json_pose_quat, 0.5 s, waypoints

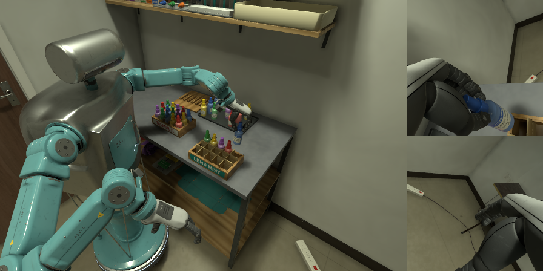R 439 -348 187, 0 0 -100, 100 0 0, 96, tips 15 -12 123, 21 106 124, 4 106 125. L 605 120 217, 1 0 -100, -97 -22 -1, 15, tips 15 -31 124, 23 -62 126, 6 -62 125. Base. Camera 548 -621 752, -10 78 -62, 99 14 1
{"right": {"position": [0.439, -0.348, 0.187], "rotation": [0.000, 0.707, 0.707, 0.001], "gripper": 0.096, "thumb": [0.015, -0.012, 0.123], "index": [0.021, 0.106, 0.124], "middle": [0.004, 0.106, 0.125]}, "left": {"position": [0.605, 0.120, 0.217], "rotation": [0.003, -0.782, 0.623, -0.002], "gripper": 0.015, "thumb": [0.015, -0.031, 0.124], "index": [0.023, -0.062, 0.126], "middle": [0.006, -0.062, 0.125]}, "base": [0.000, 0.000, 0.000]}

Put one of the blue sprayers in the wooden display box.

{"left": {"position": [0.604, 0.120, 0.189], "rotation": [0.016, -0.782, 0.623, -0.015], "gripper": 0.001, "thumb": [0.016, -0.051, 0.117], "index": [0.022, -0.051, 0.122], "middle": [0.005, -0.051, 0.121]}}
